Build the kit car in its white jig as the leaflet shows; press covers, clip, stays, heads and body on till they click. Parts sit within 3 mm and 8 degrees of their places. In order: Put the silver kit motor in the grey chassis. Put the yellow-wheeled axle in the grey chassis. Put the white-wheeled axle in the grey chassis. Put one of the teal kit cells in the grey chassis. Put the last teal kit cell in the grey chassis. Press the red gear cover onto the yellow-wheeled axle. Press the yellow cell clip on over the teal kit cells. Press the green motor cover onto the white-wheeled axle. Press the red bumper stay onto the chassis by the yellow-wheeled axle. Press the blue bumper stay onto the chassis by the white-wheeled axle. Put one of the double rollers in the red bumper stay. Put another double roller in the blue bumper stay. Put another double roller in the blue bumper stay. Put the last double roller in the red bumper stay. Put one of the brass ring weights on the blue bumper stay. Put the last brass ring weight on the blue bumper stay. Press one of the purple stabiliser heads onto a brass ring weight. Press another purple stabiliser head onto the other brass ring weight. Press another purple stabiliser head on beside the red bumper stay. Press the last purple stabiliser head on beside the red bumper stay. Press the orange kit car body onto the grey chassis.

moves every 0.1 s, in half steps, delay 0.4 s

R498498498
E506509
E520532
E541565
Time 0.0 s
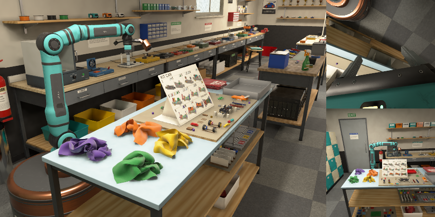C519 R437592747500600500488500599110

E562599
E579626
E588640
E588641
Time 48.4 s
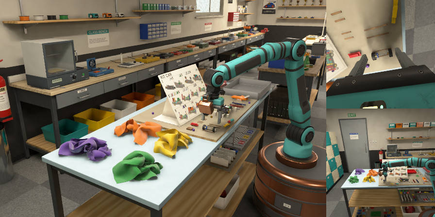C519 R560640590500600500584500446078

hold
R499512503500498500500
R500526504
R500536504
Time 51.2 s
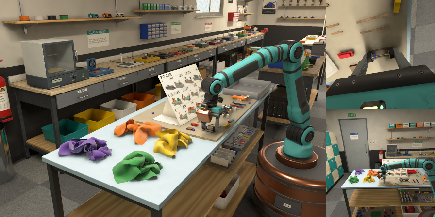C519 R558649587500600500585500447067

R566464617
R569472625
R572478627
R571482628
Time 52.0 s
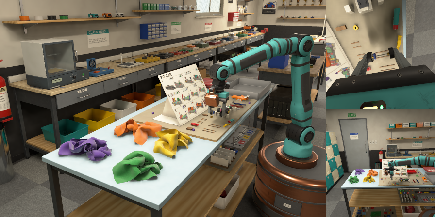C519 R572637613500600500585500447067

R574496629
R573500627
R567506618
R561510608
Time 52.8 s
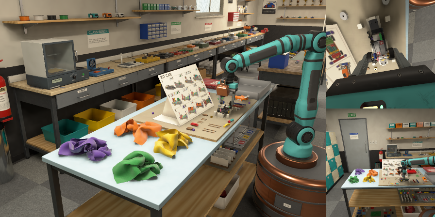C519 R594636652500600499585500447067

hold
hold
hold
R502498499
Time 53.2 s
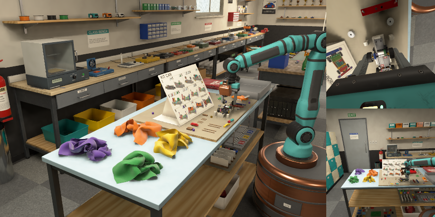C519 R599639661500600500585500447067

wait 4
R502498499
hold
hold
R502508499
R502514499
R502518499
R502516499
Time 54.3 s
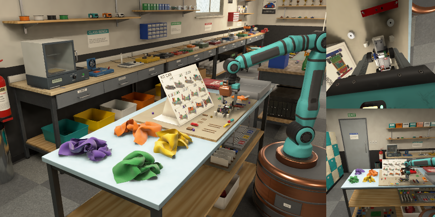C519 R599639661500600500585500447067

R502516499
R502516499
R502518499
R503518501
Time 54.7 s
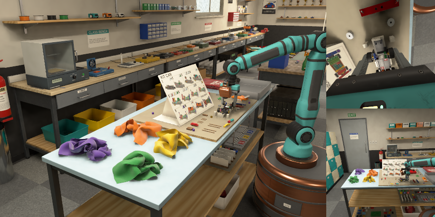C519 R599641661500600500585500447067

R503514501
hold
hold
hold
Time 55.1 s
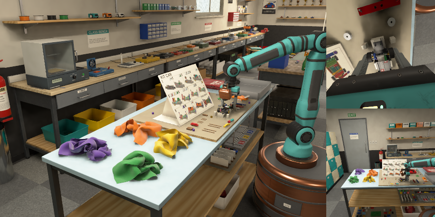C519 R599644661500600500585500447067

hold
R500500500500500500511
hold
hold
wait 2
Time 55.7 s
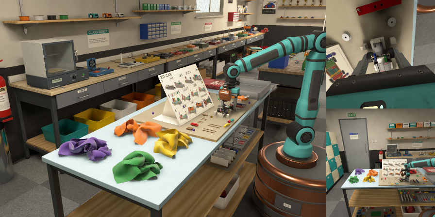C519 R599646661500600500585500447067

hold
R503484501
R502468503
R504448518
R506438539500504500500
R508448577500508500500
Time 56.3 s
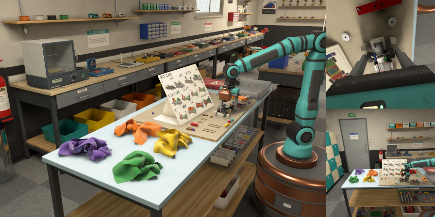C519 R599646661500600500585500447078

R509466612500512500500
R508484638501514502500
R506494648501518502460
R498498650503520500460
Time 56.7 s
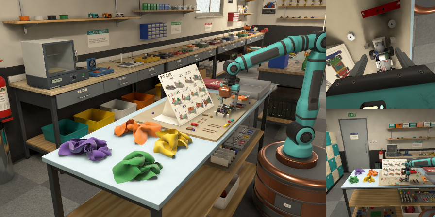C519 R599640663500600500585500447078

R493498652502524499460
R484498652502528499477
R475496651502530499500
R465496650503532500500
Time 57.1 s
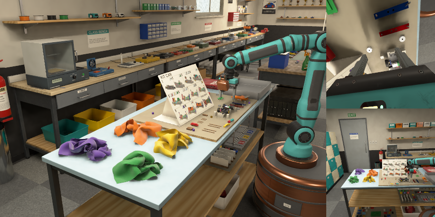C519 R600636682499600499581500441070

R456500647503534500500
R450500645503534500500
R443502641502534501500
R439506640502530501500
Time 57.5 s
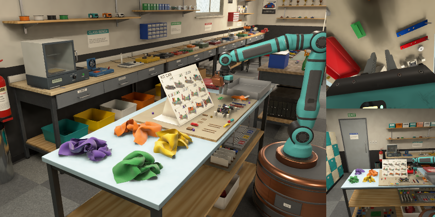C519 R598635705500600499571500430025

R435510638502528501500
R433514638503524499500
R432516634503522499500
R434520626503520499500
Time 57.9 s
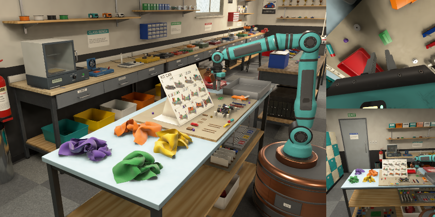C519 R590635728500600499558500418025

R440522613502516501500
R452524588502512501500
R467522560
R481516533502504501500
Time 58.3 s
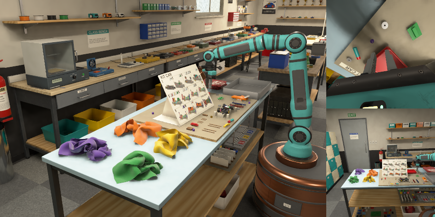C519 R580637750500600500545500411025

R491508516
hold
hold
hold
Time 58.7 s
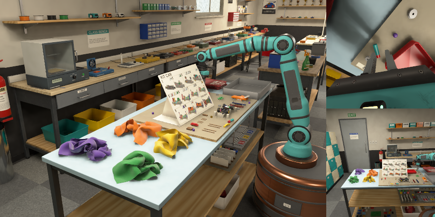C519 R571641765500600500539500408025

hold
R503512499
R501526498498502499500
R501536498
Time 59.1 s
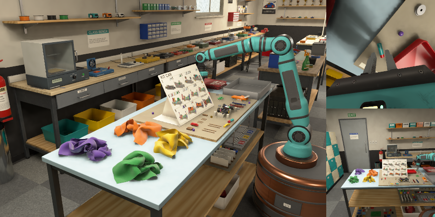C519 R570643767500600500538500407025

R501536498
R503526499
R503516499
R503508499
hold
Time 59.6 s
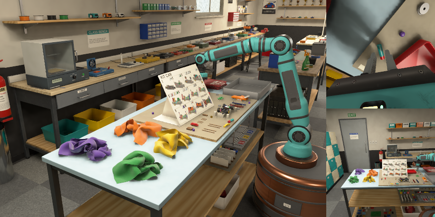C519 R570646767500600500537500407025

hold
hold
hold
hold
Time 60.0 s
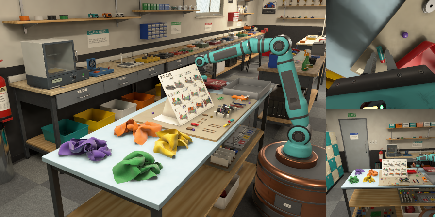C519 R570650767500600500537499407025

hold
hold
R501496496
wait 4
R503496499502500501475
hold
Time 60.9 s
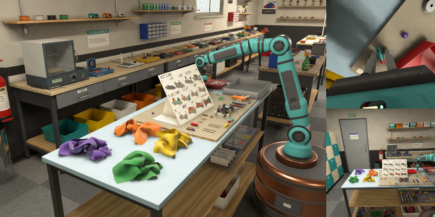C519 R570650767500600500537499407025

hold
hold
hold
hold
R503484499
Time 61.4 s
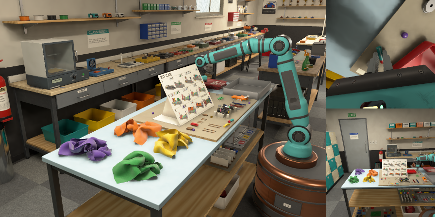C519 R570650767500600500537500407013

R503470497500498500500
R512450481500492500500
R523438460500484500500
R540438430500472500500
R553446403500462500500
R563458384500458500500
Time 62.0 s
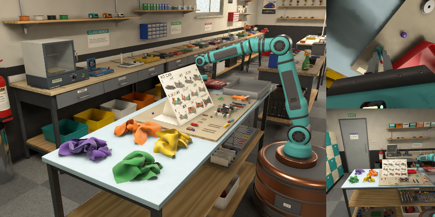C519 R570648767500600500537500407013

R565464374498456499500
R564470370498458499500
R562474367498462499500
R556478365500466500500
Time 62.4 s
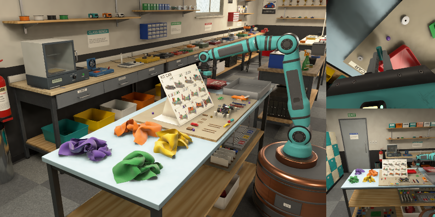C519 R576639756500600501551501414013

R551480363500470500500
R543484360497474500500
R537486357497478500500
R531490355497482500500
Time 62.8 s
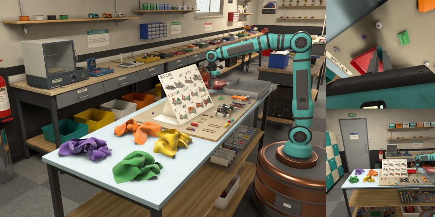C519 R586635736500600501569500428013

R524492352500484500500
R515496352500486500500
R508500352497490500500
R501504352497492500500
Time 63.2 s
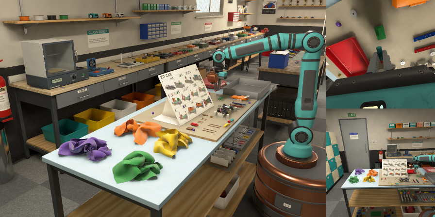C519 R592633714500600501579500438013

R498506351
R493508353498496501500
R490510353
R487514363498498501500
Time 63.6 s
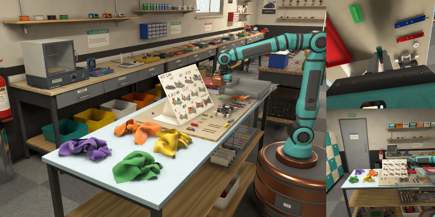C519 R594632691500600501583500444013

R486516376
R488518403
R492518432
R496514460
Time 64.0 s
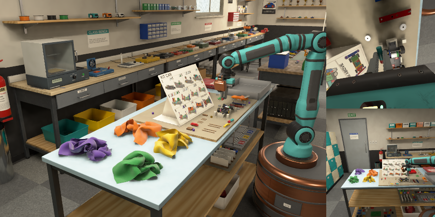C519 R593634669500600501584500446013

R499510479
hold
hold
hold
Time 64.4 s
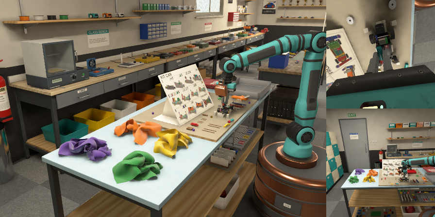C519 R591637654500600501584500446013

hold
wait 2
R499498503
hold
hold
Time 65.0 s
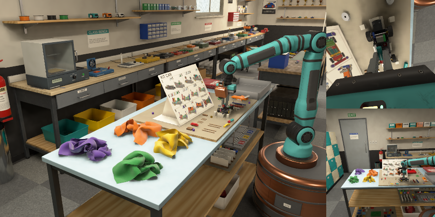C519 R591638652500600500584500446013

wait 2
R502508499500498500500
R501516497
R501522497
R499520498
R500514500
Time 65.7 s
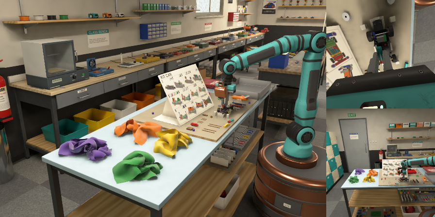C519 R591638652500600500584500446013

R503512501
R503508501
R503508501
R501508502
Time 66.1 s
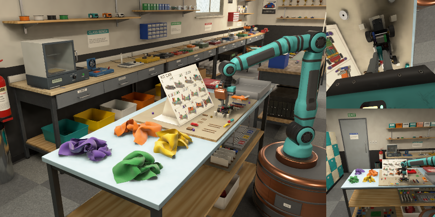C519 R591641652500600500585500447013

R501508502
hold
hold
R503502501500500500510
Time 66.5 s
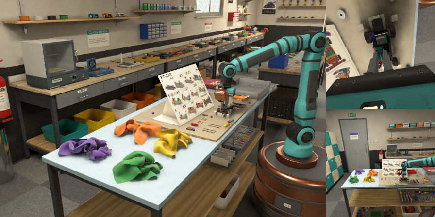C519 R591643652500600500585500447013

R503502501500500500506
hold
hold
hold
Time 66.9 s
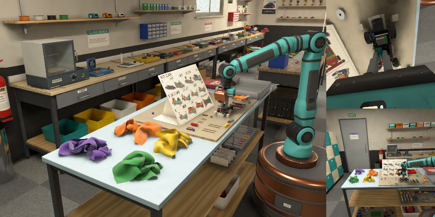C519 R591644652500600500585500447013

hold
hold
R503490501
R502476499
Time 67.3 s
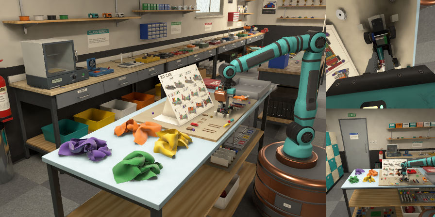C519 R591644652500600500585500447019

R502458485500502500500
R504446462500506500500
R506456427500510500500
R507472396500516500500
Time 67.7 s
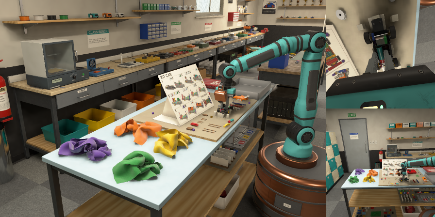C519 R591644652500600500585500447019

R508494377500518500500
R508506371499518498507
R509516377499518498500
R509524390497516500500
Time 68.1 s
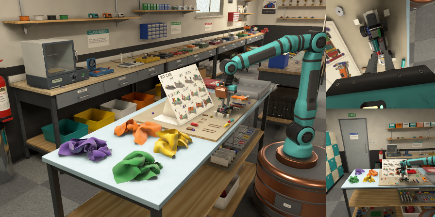C519 R591637645500600500583500444019

R507526417498512501500
R505526444498508501500
R502518469
R502510485
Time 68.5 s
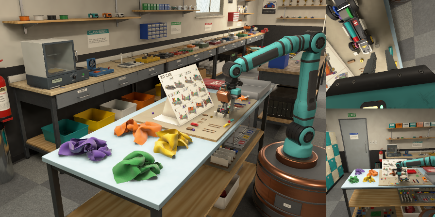C519 R592638626500600501577500436026

R503504494
hold
hold
hold
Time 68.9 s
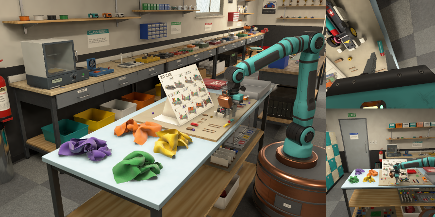C519 R592642617500600501574500433026

R500512503
R500526503500502500500
R500536503
R501534501
R501526501
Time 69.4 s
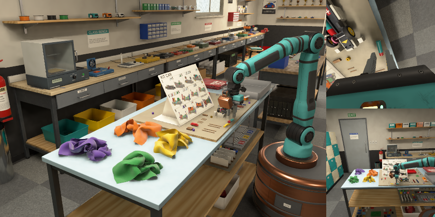C519 R593643616500600500574500433026

R501518501
R501510501
hold
hold
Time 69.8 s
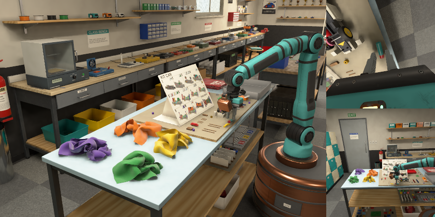C519 R592647616500600500574500432026

hold
R501498501500500500474
hold
hold
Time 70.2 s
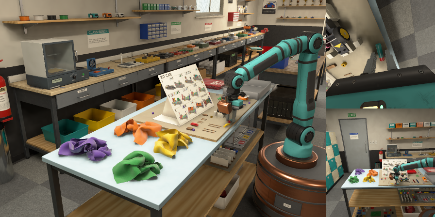C519 R592650616500600500573500432026

hold
hold
hold
hold
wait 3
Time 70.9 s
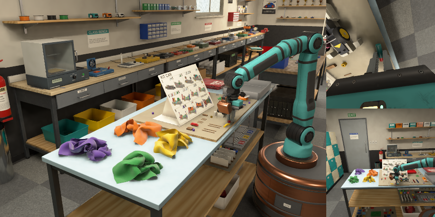C519 R592650616500600500573500432013

R503486500
R501470501499502501500
R502448509500518503500
R502434517500538503500
R504436527501564504500
R503448535502586507500
R504462541503600510500
R505474543501606510500
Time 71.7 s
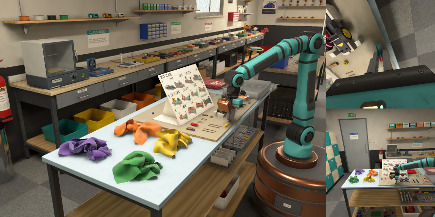C519 R592647616500600500572500431013

R506480544500608511500
R505482545499608510500
R503486545499608512500
R504488544497608512500
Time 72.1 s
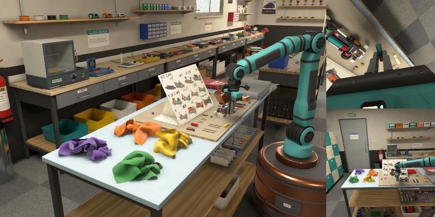C519 R593638621497600501539502408013

R504490542496608513500
R505490543495608515500
R505494543494608514500
R505496544492606516500
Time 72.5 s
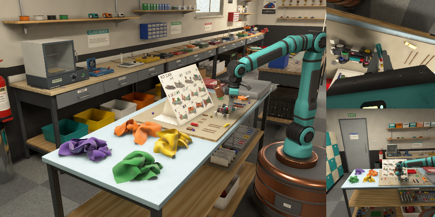C519 R593636628493600504481503402013

R504496544492606517500
R504498545490606517500
R504500543489608517500
R503502544487606517500
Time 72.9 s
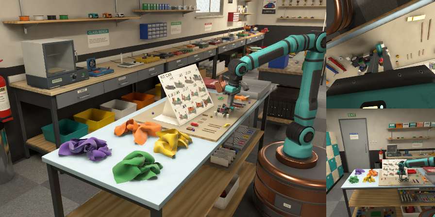C519 R594635635489599507429497429013

R504504542488604518500
R506506540487598517500
R505510534487584515500
R504512528491568512500
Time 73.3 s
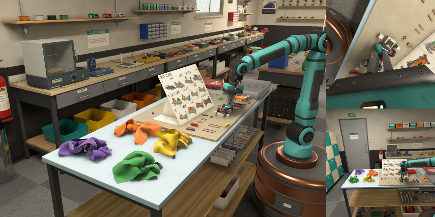C519 R594635641484598509403487480013

R502510518493544509500
R503508510
R503504505499510503500
hold
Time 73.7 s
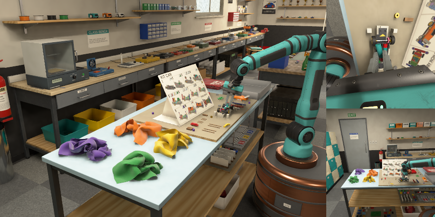C519 R594636648481597512408478534013

hold
hold
hold
R500506500
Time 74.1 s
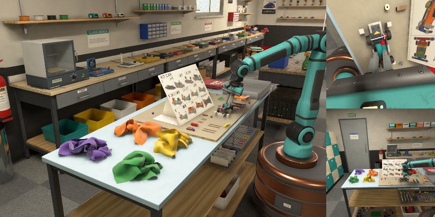C519 R595638650480597512417476551013

R503516501498500501500
R503520501
R503520501
R503516501
R500516500
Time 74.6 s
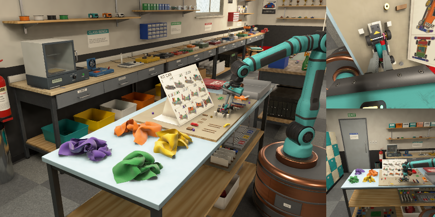C519 R595638650480597513418476552013

R500512500
R500510500
R502504499
hold
